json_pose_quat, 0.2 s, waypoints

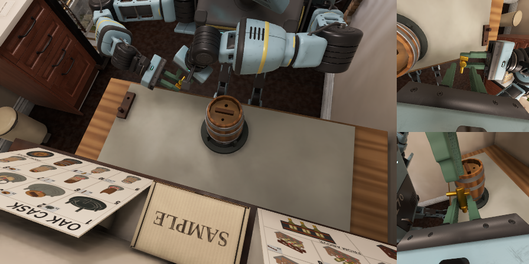R 403 -189 257, 7 88 -47, 100 -9 -1, 21. L 407 -156 313, -5 -46 -88, -29 -84 46, 32. Base. Camera 790 72 929, -31 -19 -93, -27 96 -11
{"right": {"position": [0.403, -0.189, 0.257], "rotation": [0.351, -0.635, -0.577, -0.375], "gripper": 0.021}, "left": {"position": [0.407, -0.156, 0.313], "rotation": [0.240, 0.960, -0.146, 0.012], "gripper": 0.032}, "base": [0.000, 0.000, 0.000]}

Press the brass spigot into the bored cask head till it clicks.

{"right": {"gripper": 0.000}, "left": {"position": [0.405, -0.163, 0.298], "rotation": [0.240, 0.960, -0.147, 0.012]}}
